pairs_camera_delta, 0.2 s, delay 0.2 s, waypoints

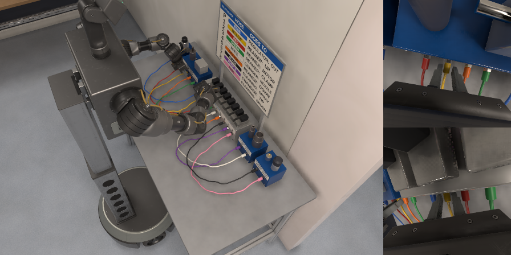R 63 -174 1814, 5 11 99, 41 90 -12, 23. L -44 -341 1931, 30 41 86, 46 73 -51, 23. Base. Camera 1437, 0 -58 -82

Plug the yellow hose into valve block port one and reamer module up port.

R: position x=-9 y=+0 z=-29 rotation rx=-0.1 ry=+0.1 rz=+0.4 | L: position x=-17 y=-8 z=-28 rotation rx=-4.0 ry=+4.6 rz=-3.6 | base forward=+0 left=+0 turn_left=+0.0
